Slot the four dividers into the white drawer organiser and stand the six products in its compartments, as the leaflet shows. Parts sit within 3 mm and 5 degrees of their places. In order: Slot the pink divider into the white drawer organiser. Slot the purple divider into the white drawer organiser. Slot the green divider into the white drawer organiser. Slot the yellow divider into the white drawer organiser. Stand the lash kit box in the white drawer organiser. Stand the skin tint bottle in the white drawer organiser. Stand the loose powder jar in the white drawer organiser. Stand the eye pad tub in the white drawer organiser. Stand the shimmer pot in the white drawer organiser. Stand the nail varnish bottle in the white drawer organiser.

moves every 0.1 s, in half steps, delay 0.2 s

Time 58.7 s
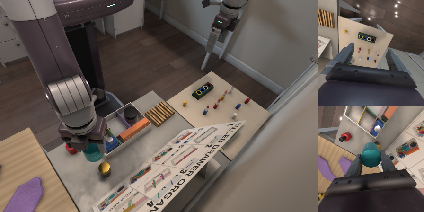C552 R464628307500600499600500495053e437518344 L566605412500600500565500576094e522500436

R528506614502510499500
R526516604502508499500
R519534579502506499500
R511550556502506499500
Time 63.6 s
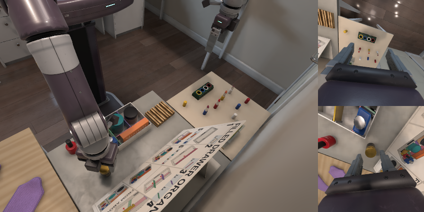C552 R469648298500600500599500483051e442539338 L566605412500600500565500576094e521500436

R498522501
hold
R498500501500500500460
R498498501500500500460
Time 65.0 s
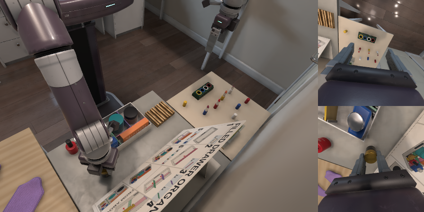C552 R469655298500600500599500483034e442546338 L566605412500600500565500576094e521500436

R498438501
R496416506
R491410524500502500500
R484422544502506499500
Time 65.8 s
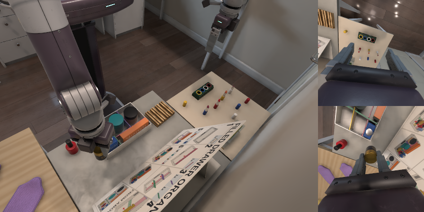C552 R466632307501600499598499479034e440520344 L566605412500600500565500576094e522500436

R465524594503526501500
R472540571503520501500
R485540541502514499500
R494532516500508500500
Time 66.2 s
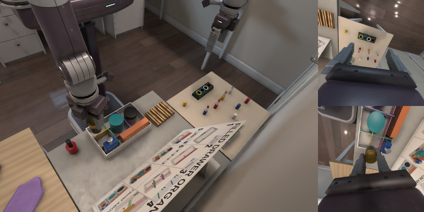C552 R458634329500600499591499459034e440512352 L566605412500600500565500576094e522500436

R496516506
R497504503
hold
R498498501
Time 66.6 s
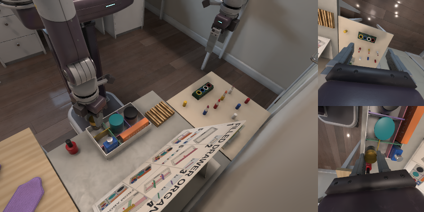C552 R456641334500600500588500453034e442517352 L566605411500600500565500576094e522500436

hold
R499508498502500499500
R499520498
R498530501499500498500
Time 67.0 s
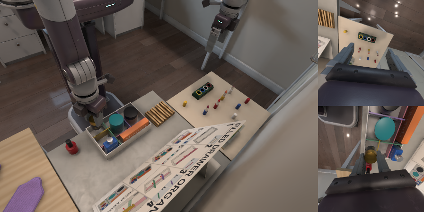C552 R456641335500600499588500453034e442517352 L566605412500600500565500576094e522500436

R498536501
R498536501
R498532501
R498524501
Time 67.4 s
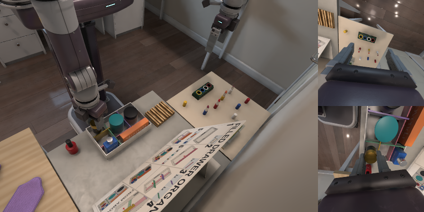C552 R457647334500600500588500453034e444523350 L566605412500600500565500576094e522500436

R498514501
R498506501
hold
R498500501
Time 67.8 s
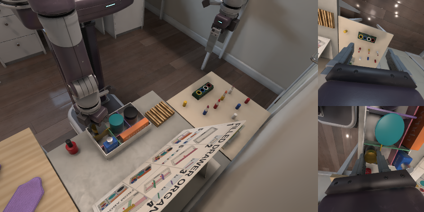C552 R457653334501600500588499453034e445528349 L566605412500600500565500576094e522500436

hold
R498500501500500500512
hold
hold
hold
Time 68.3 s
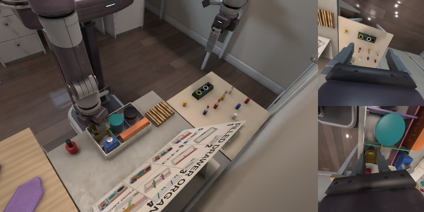C552 R457653334501600500588499453035e445528349 L566605412500600500565500576094e522500436

R498496501
R498484501
R496472500
R481458486500492500500
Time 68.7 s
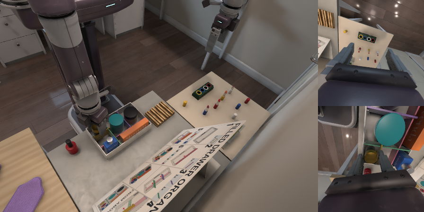C552 R457653334501600500588499453046e445528349 L566605412500600500565500576094e522500436

R468450472500480500494
R461460467500462500500
R461476465500444500500
R461486465500434500497
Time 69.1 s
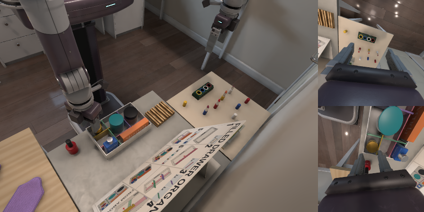C552 R452644330501600500593499463040e440521348 L566605412500600500565500576094e522500436

R463488466500434500493
R464488468498434501500
R462490468498436501500
R466492471500450500500
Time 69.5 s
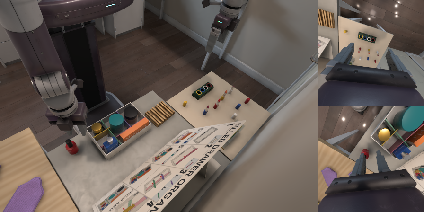C552 R444641322501600500599499511033e433518344 L566605411500600500565500576094e522500436

R475492478500468500500
R486494489499484503500
R495498498498496501497
R499498503500500500497
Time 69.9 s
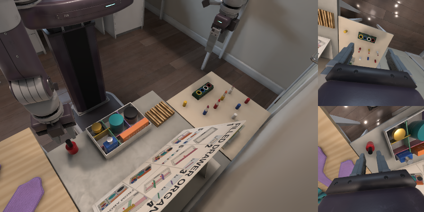C552 R438639317501600500591499543033e427517341 L566605411500600500565500576094e522500436

hold
hold
R498500501
hold
hold
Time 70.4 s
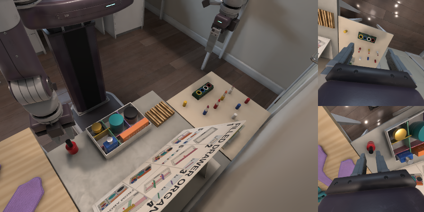C552 R438639317501600500590499543030e426517341 L566605412500600500565500576094e522500436

hold
R501510502498500501500
R501524502
R499538503
